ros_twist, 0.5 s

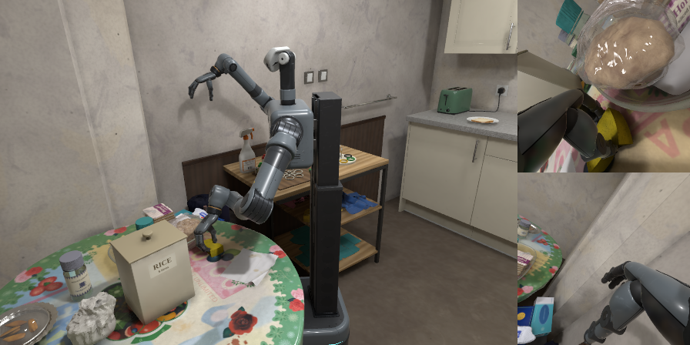R 470 -369 500, 23 3 -97, 93 28 23, 85, tips 16 -5 124, 28 97 125, 6 97 125, -17 98 121. L 413 218 -29, -19 21 -96, -78 -62 2, 30, tips 17 -16 124, 25 -63 125, 6 -62 125, -14 -60 121. Base. Camera 166 1398 762, 1 -93 -37, -100 1 -5

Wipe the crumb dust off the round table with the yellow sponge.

right_twist: {linear: {x: 0.000, y: 0.000, z: 0.000}, angular: {x: 0.00, y: 0.00, z: 0.00}}
right_gripper: {position: 0.085}
right_thumb: {thumb_x: 0.000, thumb_y: 0.000, thumb_z: 0.000}
right_index: {index_x: 0.000, index_y: 0.000, index_z: 0.000}
right_middle: {middle_x: 0.000, middle_y: 0.000, middle_z: 0.000}
right_ring: {ring_x: 0.000, ring_y: 0.000, ring_z: 0.000}
left_twist: {linear: {x: -0.004, y: 0.009, z: 0.000}, angular: {x: 0.01, y: 0.00, z: 0.00}}
left_gripper: {position: 0.014}
left_thumb: {thumb_x: 0.000, thumb_y: 0.002, thumb_z: 0.000}
left_index: {index_x: 0.000, index_y: 0.000, index_z: 0.000}
left_middle: {middle_x: 0.000, middle_y: 0.000, middle_z: 0.000}
left_ring: {ring_x: 0.000, ring_y: -0.002, ring_z: 0.002}
cmd_vel: {linear: {x: 0.000, y: 0.000}, angular: {z: 0.000}}
